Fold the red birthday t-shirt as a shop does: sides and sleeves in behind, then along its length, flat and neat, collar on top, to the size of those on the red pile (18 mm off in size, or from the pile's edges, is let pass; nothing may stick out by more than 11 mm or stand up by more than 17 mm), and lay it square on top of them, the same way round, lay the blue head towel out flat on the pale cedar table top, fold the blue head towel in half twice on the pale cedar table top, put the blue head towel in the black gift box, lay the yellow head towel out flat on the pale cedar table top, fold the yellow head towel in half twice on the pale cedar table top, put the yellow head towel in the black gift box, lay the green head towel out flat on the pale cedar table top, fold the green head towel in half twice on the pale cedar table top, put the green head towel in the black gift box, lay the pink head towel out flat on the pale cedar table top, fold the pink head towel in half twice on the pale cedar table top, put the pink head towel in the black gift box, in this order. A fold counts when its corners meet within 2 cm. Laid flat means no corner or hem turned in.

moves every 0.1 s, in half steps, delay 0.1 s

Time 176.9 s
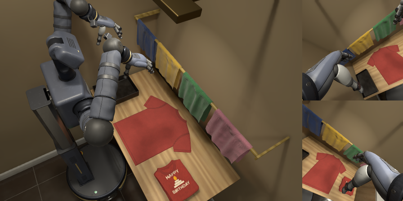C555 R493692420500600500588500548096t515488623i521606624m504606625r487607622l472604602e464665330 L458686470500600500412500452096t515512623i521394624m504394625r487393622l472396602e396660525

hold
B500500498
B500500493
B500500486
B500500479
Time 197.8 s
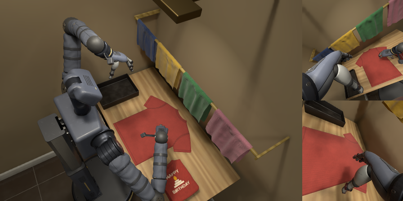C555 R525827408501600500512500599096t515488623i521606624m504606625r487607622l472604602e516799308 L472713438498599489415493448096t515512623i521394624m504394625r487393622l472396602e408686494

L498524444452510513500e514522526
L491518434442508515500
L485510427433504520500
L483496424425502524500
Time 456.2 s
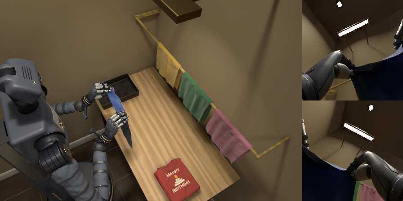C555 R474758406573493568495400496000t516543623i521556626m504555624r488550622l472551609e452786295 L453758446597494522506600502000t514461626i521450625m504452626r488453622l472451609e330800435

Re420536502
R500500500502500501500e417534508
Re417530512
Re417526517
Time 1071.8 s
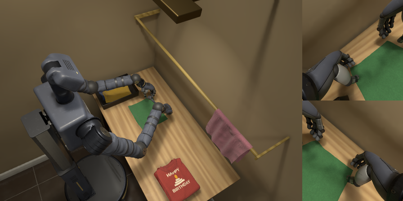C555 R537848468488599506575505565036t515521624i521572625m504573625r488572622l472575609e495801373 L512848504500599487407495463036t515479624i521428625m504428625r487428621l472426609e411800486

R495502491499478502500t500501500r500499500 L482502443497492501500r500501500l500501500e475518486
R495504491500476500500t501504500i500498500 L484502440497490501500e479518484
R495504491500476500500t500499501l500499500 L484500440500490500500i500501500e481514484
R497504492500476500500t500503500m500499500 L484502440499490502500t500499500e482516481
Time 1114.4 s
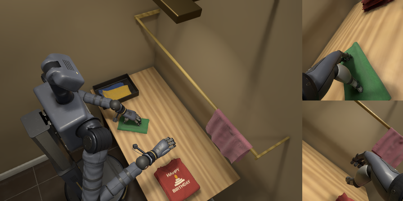C555 R537812388549577541559436549045t515517624i521577625m504577625r487577621l472579609e439798305 L479864455502600500401502511096t514511623i521395625m504396625r487395622l472397603e378809480

L465506519500470500500t501501499
L466506517500470500500t501502499
L465508513500470500500t500504498
L464506512502470501500
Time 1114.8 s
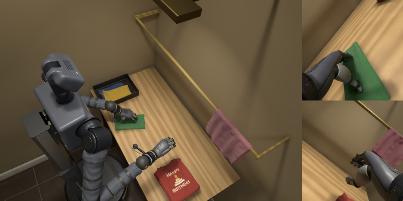C555 R537812388549577541559436549045t515517624i521577625m504577625r487577621l472579609e439798305 L472864459502600500401502487096t515511623i521395625m504396626r487395622l472397603e367811471

L463506509501470503500
L463508509499470502500t501501499
L466506506499472502500
L470506504501476503500
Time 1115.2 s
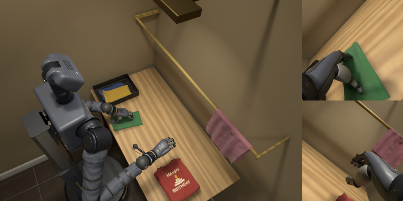C555 R537812388549577541559436549045t515517624i521577625m504577625r487577621l472579609e439798305 L465864461503600501406503466096t515514621i521395625m504394625r487395622l472397603e360812462

L476506504501480503500t500501500
L481506502499484502500t500501500m500504500
L487508500499490502500
Lm500504500
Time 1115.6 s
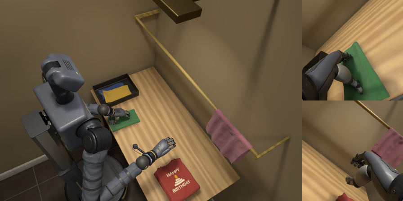C555 R537812388549577541559436549045t515517624i521577625m504577625r487577621l472579609e439798305 L461865461503600501411503455096t515514621i521395625m504394625r487395622l472397603e358812458

L496506500m499504501
hold
hold
L497496501t500499500i500501500m499505501
L496490500t500498501i500502501m499507501r501502500l500501500
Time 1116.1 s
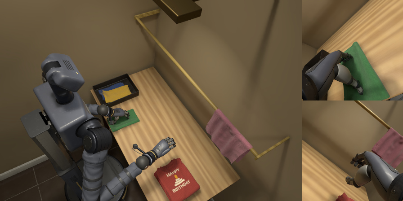C555 R537812388549577541559436549045t515517624i521577625m504577625r487577621l472579609e439798305 L461864461503600501411503454096t515514621i521396625m504395625r487395622l472397603e357812457

L497480501t500497502m500506501
L500470500t500494503i500503501m501502500r500503500l500502501
L500468500t500491504i500504501m501499500r500507500l500505503
L498472499501498498500t500495501i500503500m500501499r500502500l500500501
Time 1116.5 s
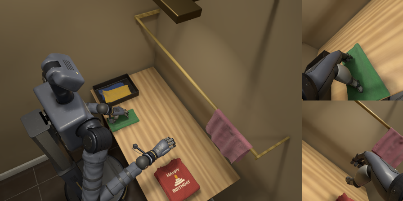C555 R537812388549577541559436549045t515517624i521577625m504577625r487577621l472579609e439798305 L460860461502600501411502454095t515510623i521398626m504402626r488398622l472399604e357812457

L495476497502498496500t500497501i500501500m500500499r500502500l500502501
L491482496504500495500t500494502i500502501m500502500r500503500l500503501
L486484496505500494500t500498500i500504500m500503500
L482486492503500493500i500503499m500505500r500504500l500502501
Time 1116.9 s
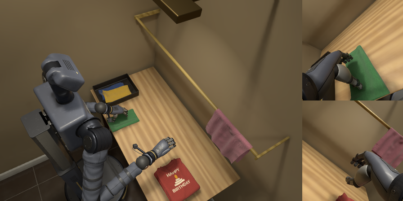C555 R537812388549577541559436549045t515517624i521577625m504577625r487577621l472579609e439798305 L459855460505600503412506453085t515502626i521401626m504402625r488403622l473405607e355811456

L478490490503500493500i500501499m500505500r500503500
L476492489503500495500t500498499i500502499m500505500r500504500l500501500
L474494490503500495500t500496500i500505500m500504500r500504500
L474494490503500493500t500496500m500505500r500504500l500503501
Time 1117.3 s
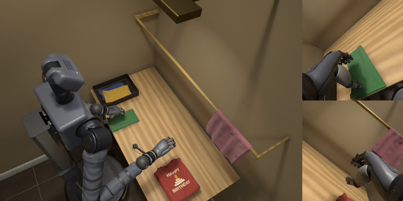C555 R537812388549577541559436549045t515517624i521577625m504577625r487577621l472579609e439798305 L454853458510599505412511453079t515502624i521406625m504409625r488407622l473408608e349809454

L475496488503498493500t500495500i500505500r500504500l500502501
L477498487503498493500i500505500m500505500r500504500l500505501
L474504486505500489500t500496500i500505500r500505500
L469510486508500488500t499496500i500505500m500505500r500505500l500505500e456474480
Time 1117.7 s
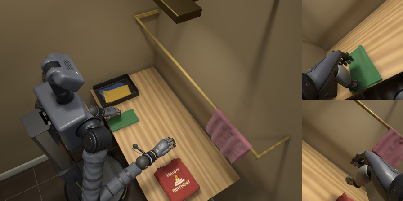C555 R537812388549577541559436549045t515517624i521577625m504577625r487577621l472579609e439798305 L449852455517598509414519453067t516496625i521413625m504415625r488413622l473413609e339804450

L467514485509500486500t499496500i500505500r500504500e457472473
L470518484508500484500t500492500i500505500m500505500r500505500l500504500e461472464
L474524486507500485500t500496500i500505500
L479528488508500488500t500496500i500504500m500504500r500504500l500503500
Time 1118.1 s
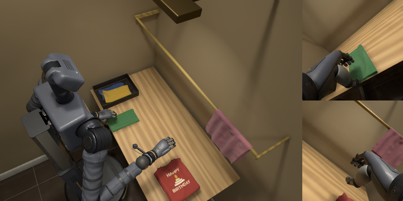C555 R537812388549577541559436549045t515517624i521577625m504577625r487577621l472579609e439798305 L443856452527595514416530455055t515489625i521419625m504420625r488419622l473417609e331798443

L490534493506500492500t500496500i500503500
L497538496t500496500
L500536500501500498500i500502500m500501500
L499532502t500492499i500505499m500502499
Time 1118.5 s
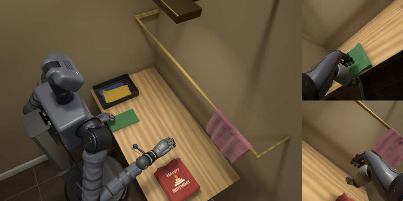C555 R537812388549577541559436549045t515517624i521577625m504577625r487577621l472579609e439798305 L441863452531594517417535456048t515485625i521422625m504422625r488421622l473419609e331798436

L499524502t500499500i501500500m500499500
L500516500i500498500m500499500
L500510500
hold
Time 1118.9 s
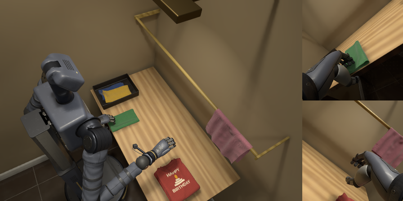C555 R537812388549577541559436549045t515517624i521577625m504577625r487577621l472579609e439798305 L441867452531594517417535456046t515484624i521423625m504422625r488421622l473419609e332798435

hold
hold
Lm500500501
hold
hold
L500504500
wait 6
L500504500498500499500t500497499i500501500m500501500r500506500l500506500
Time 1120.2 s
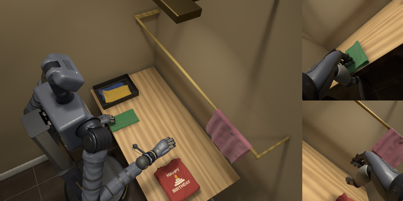C555 R537812388549577541559436549045t515517624i521577625m504577625r487577621l472579609e439798305 L441867452531593517418536456047t515484625i521422625m504422625r488421622l473419609e332798435

L497504501500502496500t501492499i500504500m500502500
L496504500502500492500t500499500i500501500m500500501
L495504497505500489500t500495500i500503500m500502500r500503500l500502500
L493506497508500488500t500499500i500503500m500503500r500501500
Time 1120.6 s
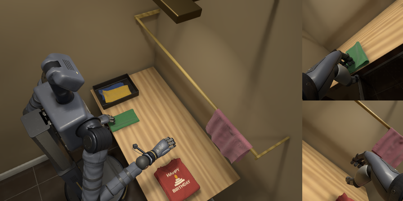C555 R537812388549577541559436549045t515517624i521577625m504577625r487577621l472579609e439798305 L441867452537591519420541457042t515480624i521424625m504422626r488427622l473425609e332797431

L493504497506500487500t500497500i500505500m500506500r500503500l500503500e496498498
L493504497505500489500t500498500e495500515
L493504497505500489500t500497500i500505500m500505500r500504500l500504500e495502531
L493504497506500487500t500497500i500505500m500506499e497504539
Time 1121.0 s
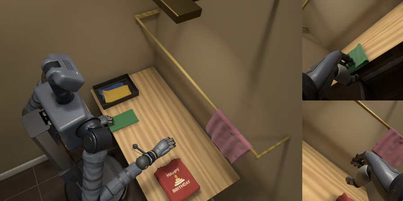C555 R537812388549577541559436549045t515517624i521577625m504577625r487577621l472579609e439798305 L440867451544587523423549459035t515477624i521427625m504425626r488430622l473428609e331797432

L493504497507500485500t500497500i500505500m500506499r500504500l500503500
L491504496507500485500t500497501i500505500m500506500
L491504496507500485500t499497500i500506500m500505500r500503500l500503500
L493504497509500485500t499497500m500506500
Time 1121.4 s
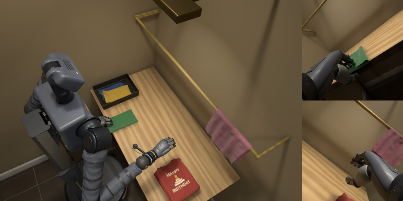C555 R537812388549577541559436549045t515517624i521577625m504577625r487577621l472579609e439798305 L439867451553580527429559462027t516474625i521432626m504430626r488433622l473431609e331798440

L493504497510500483500t500496499i500504499m500503499r500505500l500505500
L493504497508500484500t501490498i500506498m500504499r500505500l500505500
L495504497506500487500t500499500i500503499m500502499
Lt500495499i500505499m500503499r500503499l500503500
